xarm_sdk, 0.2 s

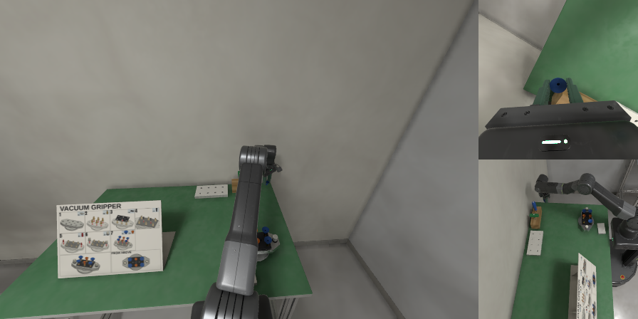R 747 -257 961, 1 0 -100, -58 81 0, 32. Base. Camera -76 -9 1601, 87 -7 -49, -8 -100 0
arm.set_servo_cartesian([747.2, -256.7, 961.2, -179.8, 0.5, -144.5])
arm.set_gripper_position(250)
base.move(0.0, 0.0, 0.0)

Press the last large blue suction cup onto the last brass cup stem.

arm.set_servo_cartesian([703.5, -238.9, 988.3, -180.1, 0.3, -144.6])
arm.set_gripper_position(1)
base.move(-0.1, 0.2, 0.0)
